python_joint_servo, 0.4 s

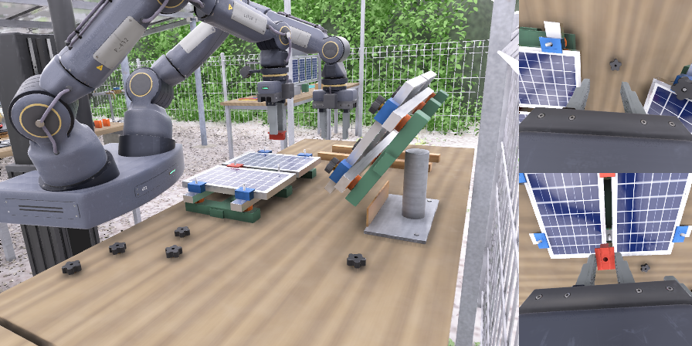R joints -29 57 22 72 -35 72 73, 457 126 186, 0 -1 -100, 22 98 -1, 29. L joints 5 48 8 68 -28 67 -92, 595 234 148, 0 0 -100, 97 -26 0, 50. Torso joints 578. Base. Camera 672 -834 362, -26 92 -29, 97 25 -5
right.servo_j([-0.513, 1.003, 0.383, 1.255, -0.607, 1.257, 1.280])
right.gripper.move(0.029)
left.servo_j([0.080, 0.843, 0.144, 1.183, -0.496, 1.171, -1.609])
left.gripper.move(0.050)
torso.move(0.578)
base.move(0.000, 0.000, 0.000)

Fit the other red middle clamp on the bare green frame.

right.servo_j([-0.537, 1.025, 0.373, 1.240, -0.602, 1.245, 1.328])
right.gripper.move(0.000)
left.servo_j([0.080, 0.843, 0.144, 1.183, -0.496, 1.170, -1.609])
